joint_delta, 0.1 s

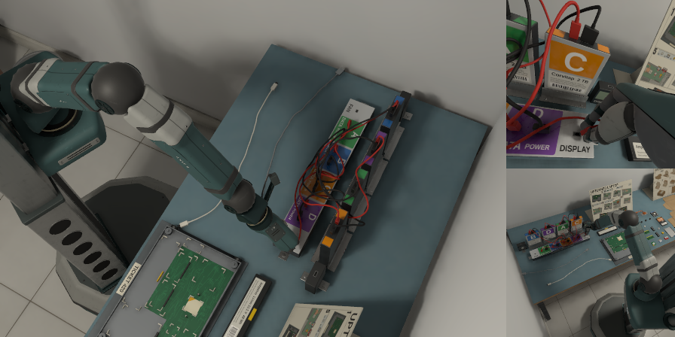R joints 63 52 94 1 31, 369 -545 62, 27 15 -95, 4 -99 -14, 0, tips 4 38 125, 18 48 125, 6 45 65. Torso joints 681. Base. Camera 95 -951 1431, 20 40 -89, 82 -57 -7

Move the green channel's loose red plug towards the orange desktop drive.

R499505478539488500t511511498i500494498m500500500 B500500500
